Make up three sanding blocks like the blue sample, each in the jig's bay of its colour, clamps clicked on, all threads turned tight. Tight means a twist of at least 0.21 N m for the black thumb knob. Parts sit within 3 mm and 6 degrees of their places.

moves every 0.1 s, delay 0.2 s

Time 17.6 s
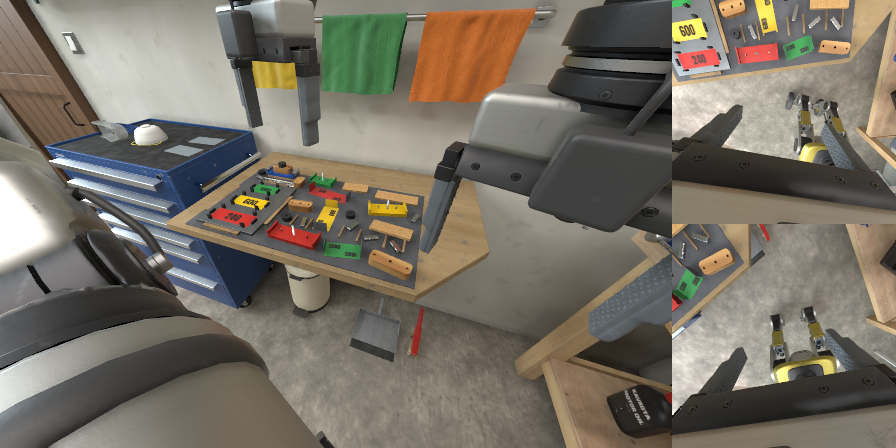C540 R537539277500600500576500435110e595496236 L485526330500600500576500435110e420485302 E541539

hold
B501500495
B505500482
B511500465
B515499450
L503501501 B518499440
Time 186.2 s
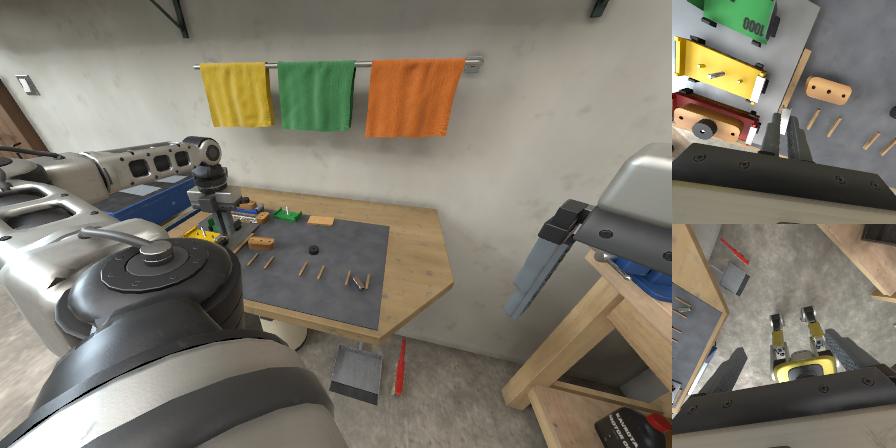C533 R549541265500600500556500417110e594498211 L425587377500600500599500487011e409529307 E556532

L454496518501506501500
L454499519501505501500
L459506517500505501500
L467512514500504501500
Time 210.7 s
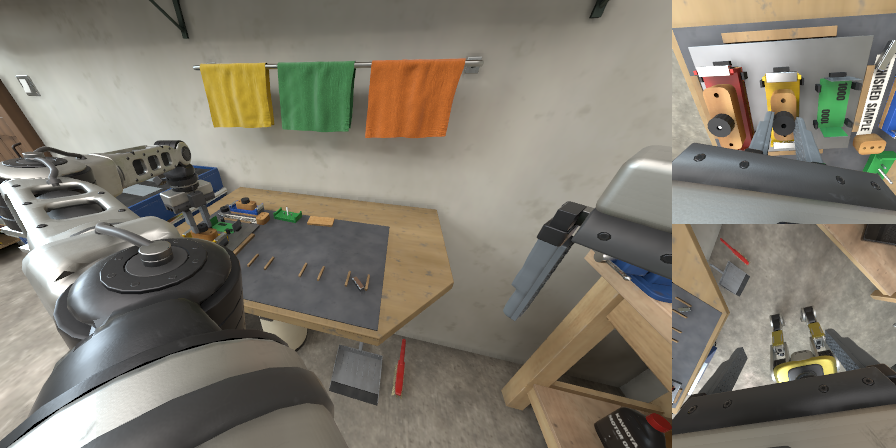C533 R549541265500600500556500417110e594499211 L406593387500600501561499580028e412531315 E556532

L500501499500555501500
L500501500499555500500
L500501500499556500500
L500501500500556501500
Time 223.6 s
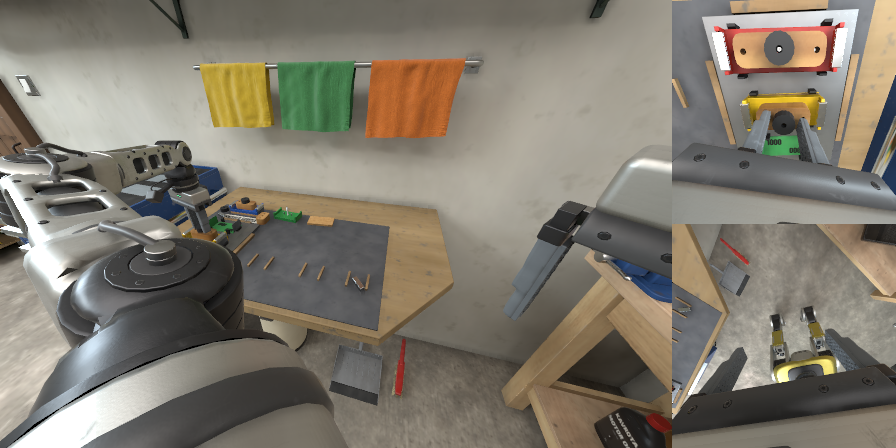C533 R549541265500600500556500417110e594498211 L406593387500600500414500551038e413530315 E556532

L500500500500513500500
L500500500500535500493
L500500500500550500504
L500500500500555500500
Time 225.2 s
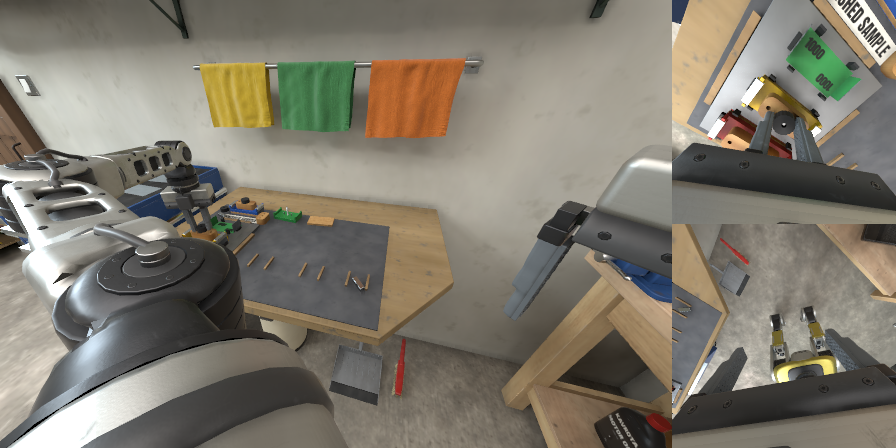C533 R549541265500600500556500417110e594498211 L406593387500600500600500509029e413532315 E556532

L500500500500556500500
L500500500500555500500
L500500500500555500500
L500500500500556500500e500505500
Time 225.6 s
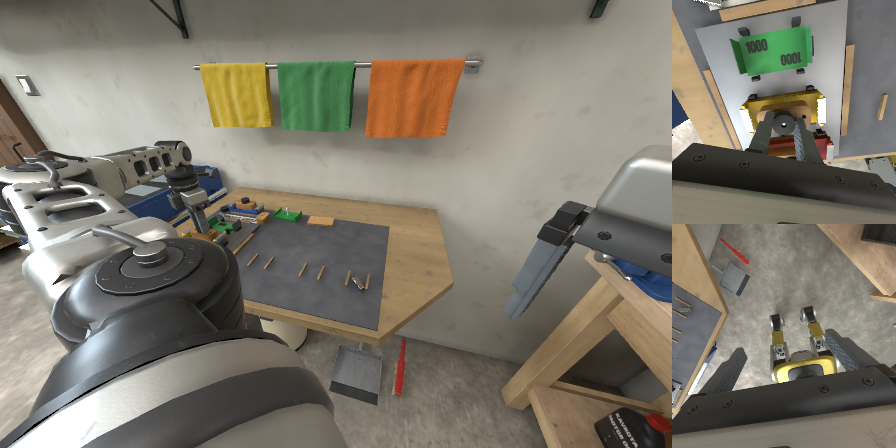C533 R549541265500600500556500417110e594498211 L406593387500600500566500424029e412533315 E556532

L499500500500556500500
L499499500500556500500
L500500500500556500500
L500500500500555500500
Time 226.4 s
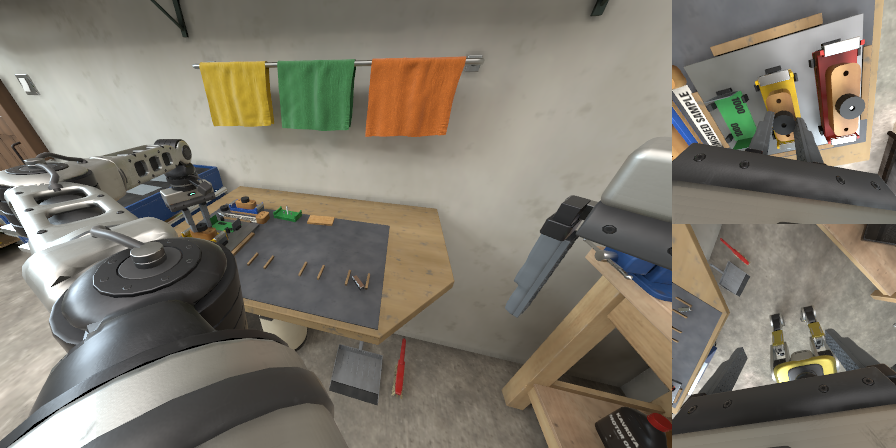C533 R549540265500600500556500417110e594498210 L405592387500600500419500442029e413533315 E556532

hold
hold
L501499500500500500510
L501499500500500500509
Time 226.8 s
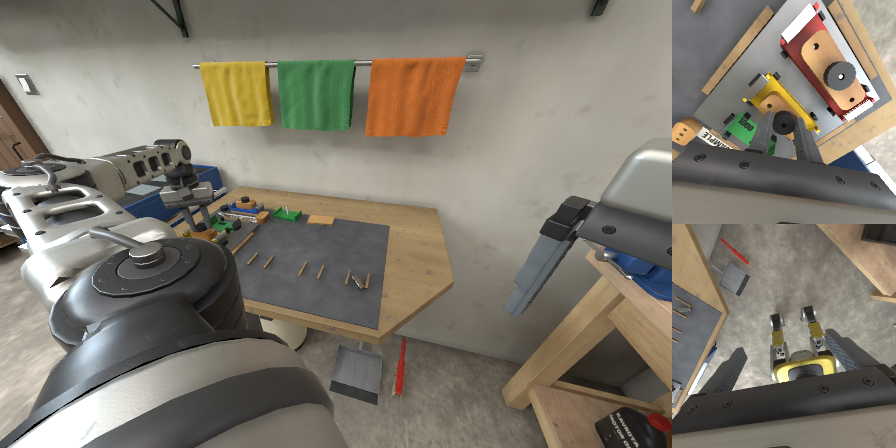C533 R549540265500600500556500417110e594498211 L405592387500600500405500468029e412534314 E556532

L500500500
hold
L500500500500496500500
L500500500500477500500
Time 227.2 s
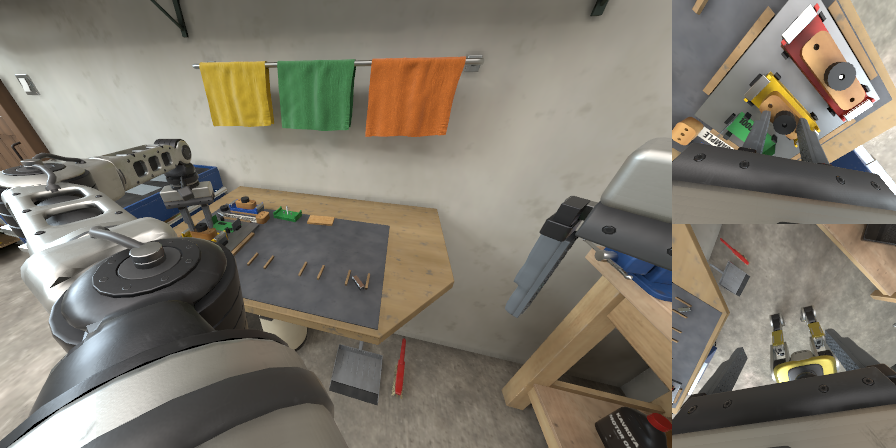C533 R549540265500600500556500417110e594498211 L406592387500600500405500468038e412534314 E556532

L500500500500457500500
L500500500500447500500
L500500500500444500500
L500500500500444500500
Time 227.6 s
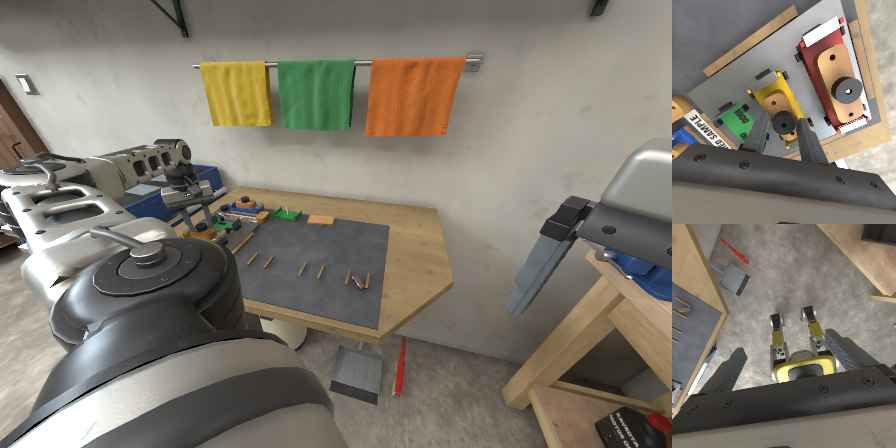C533 R549540265500600500556500417110e594498211 L406592387500600500428500431038e412533315 E556532

L500500500500445499500
L500500500500445499500e500501501
L500500500500444500500
L500500500500444500500
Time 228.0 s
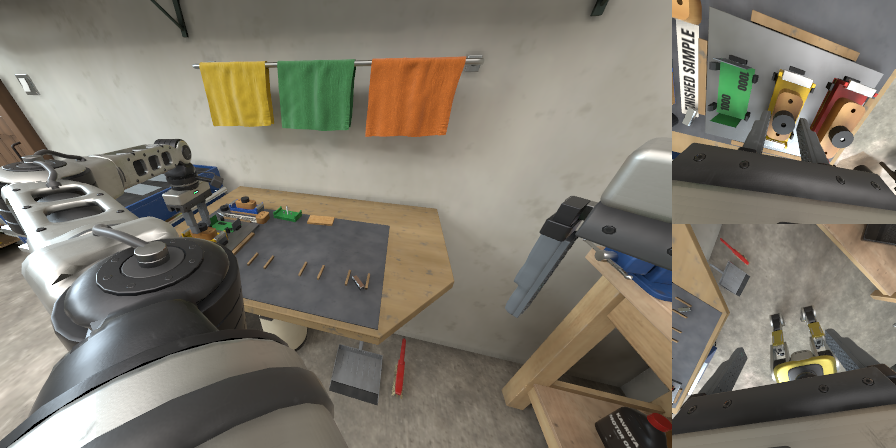C533 R549540265500600500556500417110e594498211 L406592387500600500492500400038e412532315 E556532

L500500500500444500500
L500500500500444500500
L500500500500445500500
L500500500500445499500e500501501
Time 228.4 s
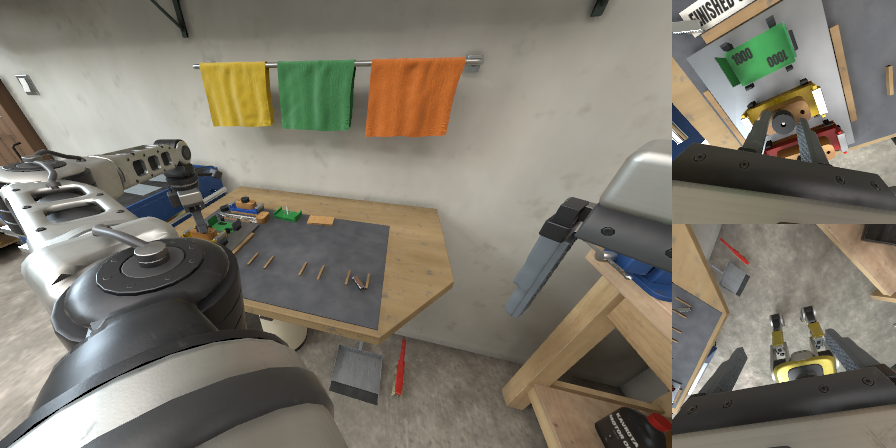C533 R549540265500600500556500417110e594498211 L405592387500600501576500435038e412532315 E556532

L500500500500444499500
L500500500500444500500
L500500500500445500500
L500500500500445500500
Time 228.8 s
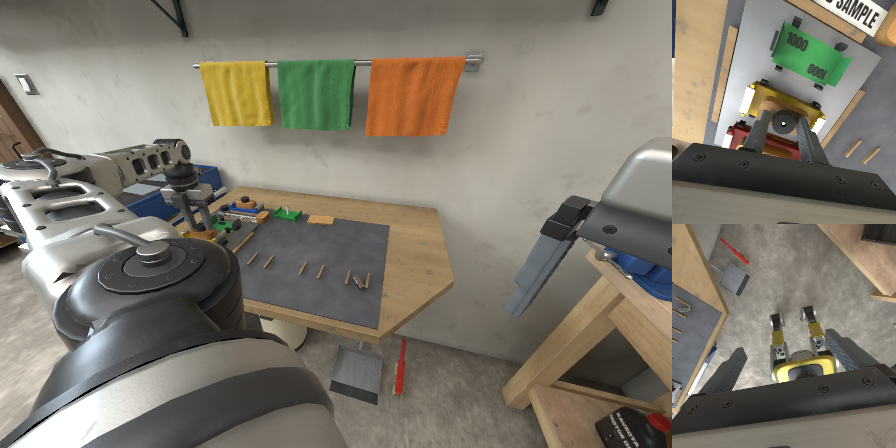C533 R549540265500600500556500417110e594498210 L406592387500600501600500503038e412532315 E556532

L500500500500444500500
L500500500500444500500e500500500
L501500500500444499500
L500500500500445499500
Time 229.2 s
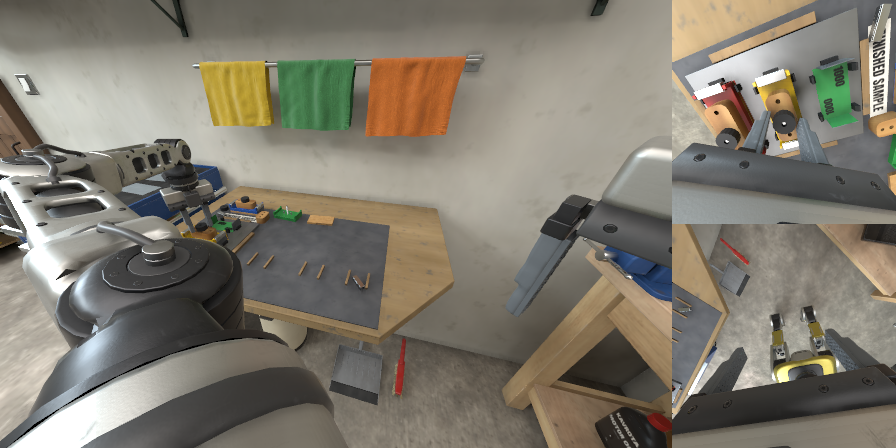C533 R549540265500600500556500417110e594498211 L405592387500600500557500582038e413531315 E556532

L500500500500445500500
L500500500500444500500
L500500500500444500500
L499500500500444500500
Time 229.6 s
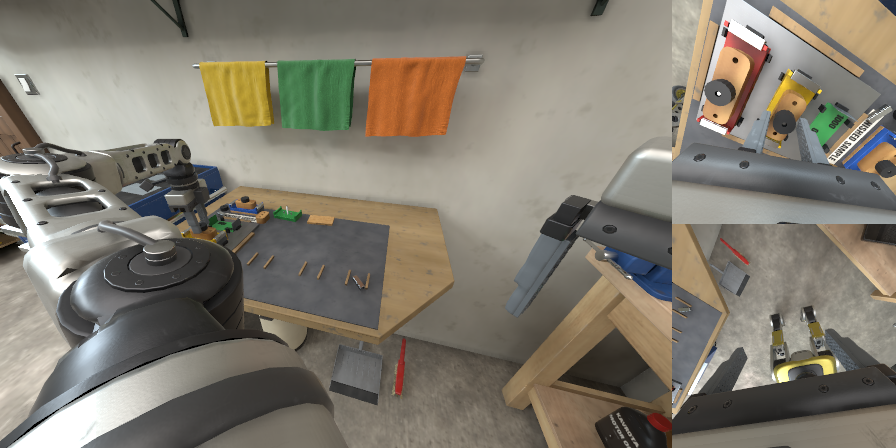C533 R549540265500600500556500417110e594498211 L406592387500600500478500597038e413530315 E556532

L500500500500448500500e499502498
L500500500500468500500
L501500500500489500500
L500500500
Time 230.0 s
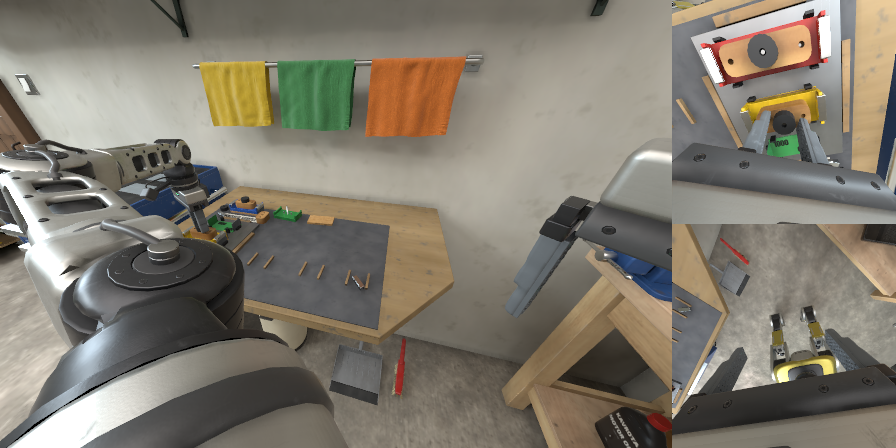C533 R549541265500600500556500417110e594498211 L406593387500600500416500554038e413531315 E556532

hold
L500500500500500500485
L500500500
hold
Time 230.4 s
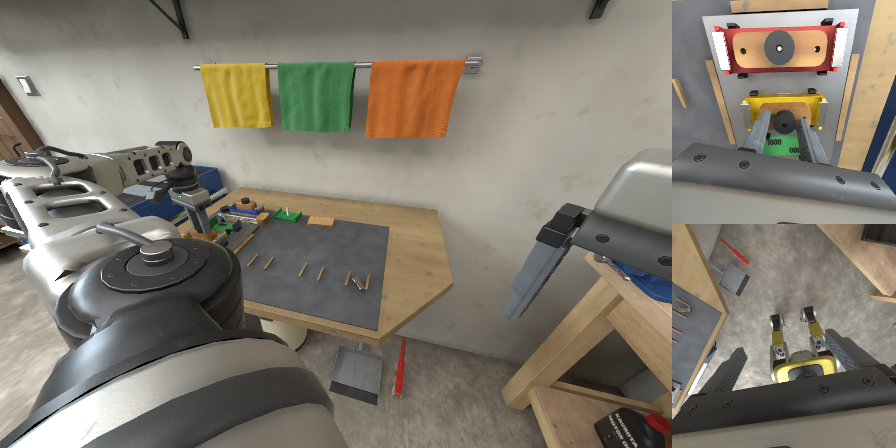C533 R549541265500600500556500417110e594499211 L406593387500600500414500551038e413531315 E556532

hold
L500500500500504500494
L500500500500523500500
L500500500500544500500
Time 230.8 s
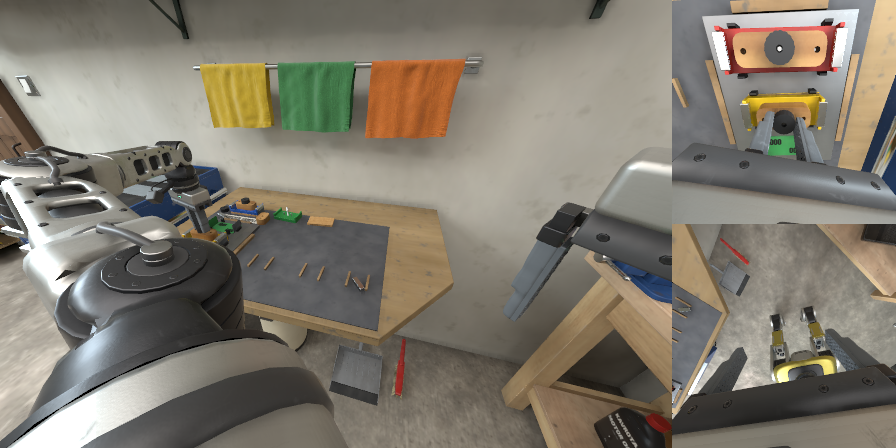C533 R549541265500600500556500417110e594499211 L406593387500600500414500551028e413531315 E556532

L500500500500554500500
L500500500500555500500
L500500500500556500500
L500500500500556500500
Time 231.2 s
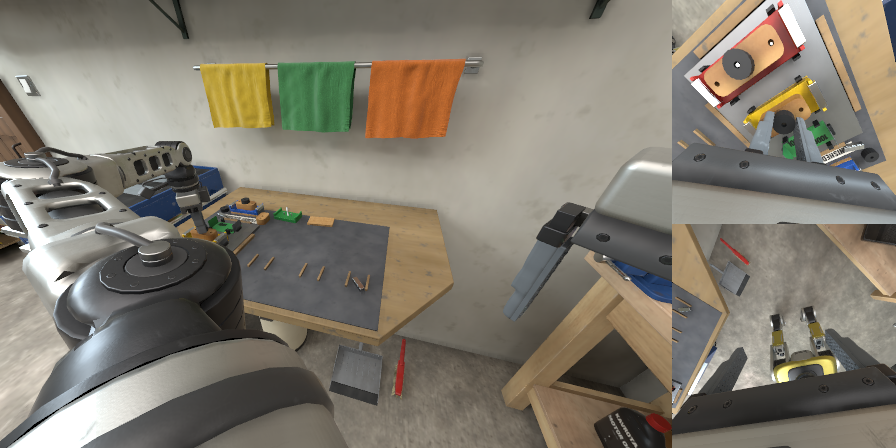C533 R549541265500600500556500417110e594499211 L406593387500600500462500592028e413532315 E556532

L500500500500556500500
L500500500500555500500
L500500500500555500500
L500500500500556500500
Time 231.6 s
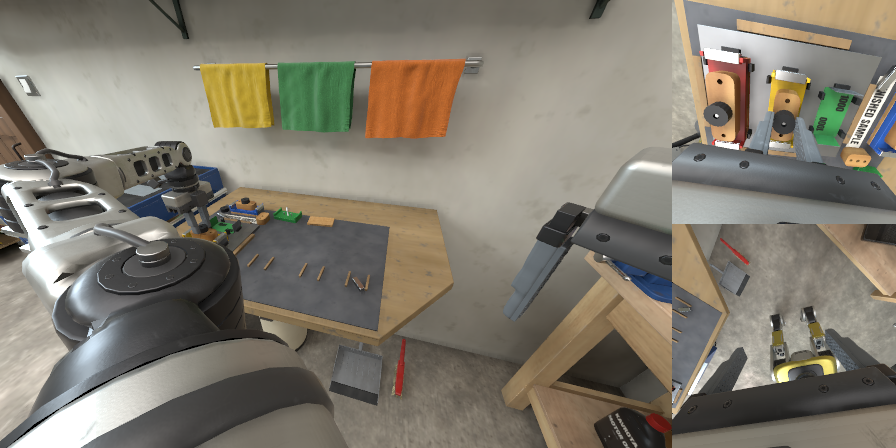C533 R549541265500600500556500417110e594499211 L406593387500600500543500590028e413532315 E556532

L500500500500556500500
L500500500500556500500
L500500500500556500500
L500500500500555500500
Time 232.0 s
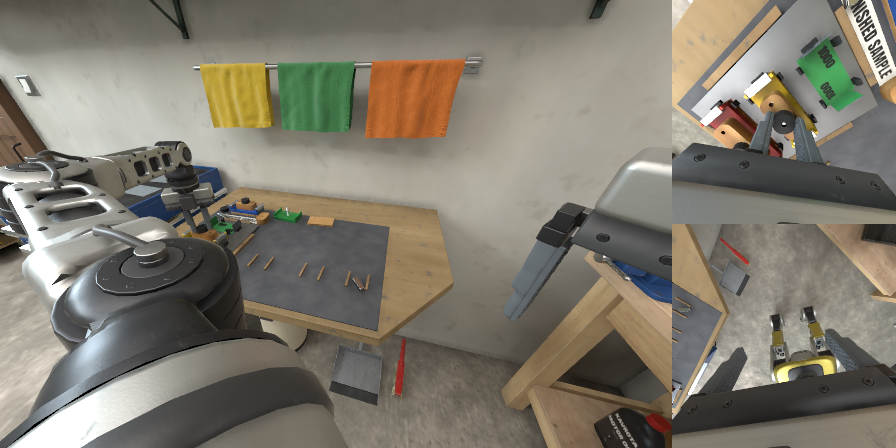C533 R549541265500600500556500417110e594499211 L406593387500600500598500519028e413533315 E556532

L500500500500555500500
L500500500500556500500
L500500500500556500500
L500500500500556500500
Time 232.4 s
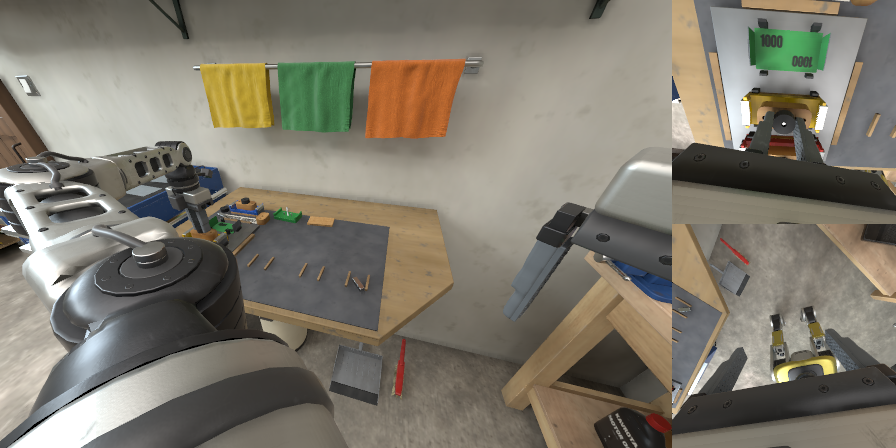C533 R549541265500600500556500417110e594499211 L406593387500600500586500449028e413533315 E556532

L500499500500556500500
L500499500500556500500
L500500500500555500500e499506497
L500500499500555500500
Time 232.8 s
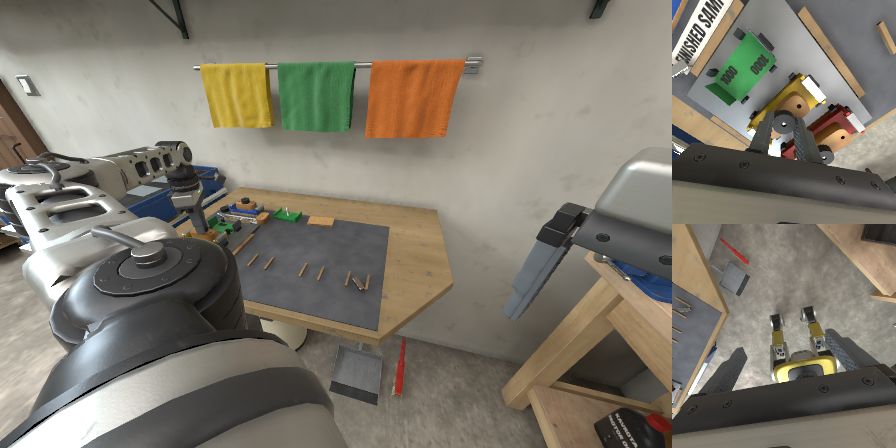C533 R549541265500600500556500417110e594499211 L406593387500600500519500402028e413533315 E556532

L500499500500556500500
L500499500500556500500
L500499500500556500500
L500500500500552500500
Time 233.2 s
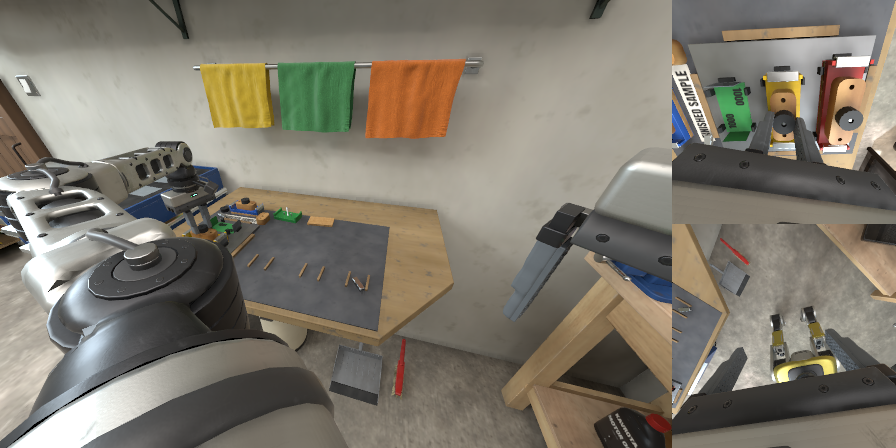C533 R549541265500600500556500417110e594499211 L406593387500600500440500420028e412535315 E556532

L500500500500532500500
L500499500500512500500
hold
hold
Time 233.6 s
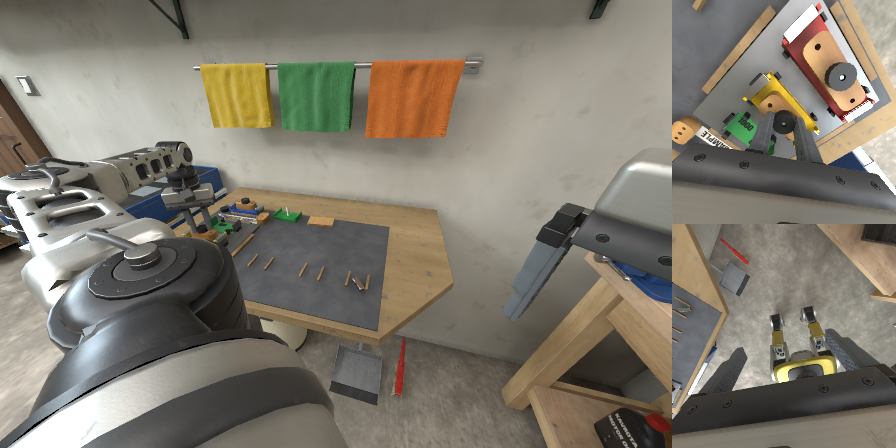C533 R549541265500600500556500417110e594499211 L406593387500600500405500467028e412535315 E556532

hold
hold
L500500499500500500510
hold
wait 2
